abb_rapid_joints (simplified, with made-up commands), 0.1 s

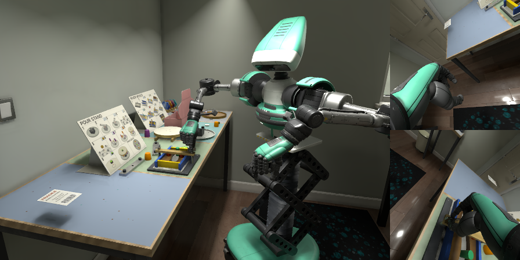R joints 96 61 -99 120 72 -42 18, 475 -108 88, 4 5 -100, 67 74 6, 6, tips 15 31 124, 16 59 127, 6 45 62, -10 43 56, -22 42 51. L joints 113 101 -100 113 96 -60 -9, 446 414 175, 0 -2 -100, -94 34 0, 19, tips 15 -23 124, 15 -71 126, 6 -43 74, -10 -40 66, -21 -39 59. Torso joints 242. Base. Camera 928 1007 546, -37 -88 -29, -92 39 0
T_ROB_R: MoveAbsJ [95.6,60.6,-99.1,120.0,72.0,-42.3,17.8], v10, fine, tool0;
T_ROB_R: g_MoveTo 5.7;
T_ROB_R: Set_thumb [15.5,31.5,124.3];
T_ROB_R: Set_index [15.8,59.3,126.6];
T_ROB_R: Set_middle [6.4,45.0,62.5];
T_ROB_R: Set_ring [-9.9,43.0,56.0];
T_ROB_R: Set_little [-22.0,42.1,50.6];
T_ROB_L: MoveAbsJ [113.1,101.1,-99.6,112.6,96.3,-59.6,-9.2], v10, fine, tool0;
T_ROB_L: g_MoveTo 19.1;
T_ROB_L: Set_thumb [15.3,-22.8,124.4];
T_ROB_L: Set_index [15.3,-70.7,126.0];
T_ROB_L: Set_middle [6.1,-43.2,73.9];
T_ROB_L: Set_ring [-10.2,-39.7,65.7];
T_ROB_L: Set_little [-21.3,-39.2,59.3];
Set_torso [242.0];
Set_base [0.0,0.0,0.0];

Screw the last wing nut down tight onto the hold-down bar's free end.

T_ROB_R: MoveAbsJ [96.5,60.4,-98.9,119.0,74.8,-44.3,15.8], v40, fine, tool0;
T_ROB_R: g_MoveTo 7.5;
T_ROB_R: Set_thumb [16.0,29.5,124.3];
T_ROB_R: Set_index [16.4,59.4,126.3];
T_ROB_R: Set_middle [6.4,45.1,62.4];
T_ROB_R: Set_ring [-10.2,42.4,55.9];
T_ROB_R: Set_little [-21.5,41.6,50.9];
T_ROB_L: MoveAbsJ [113.2,101.0,-99.6,112.7,96.3,-59.6,-9.1], v10, fine, tool0;
T_ROB_L: g_MoveTo 19.3;
T_ROB_L: Set_thumb [15.2,-22.9,124.4];
T_ROB_L: Set_index [15.1,-70.3,125.9];
T_ROB_L: Set_middle [6.1,-43.3,74.2];
T_ROB_L: Set_ring [-10.3,-39.7,65.3];
T_ROB_L: Set_little [-21.1,-39.1,59.3];
Set_base [-0.1,0.0,0.0];
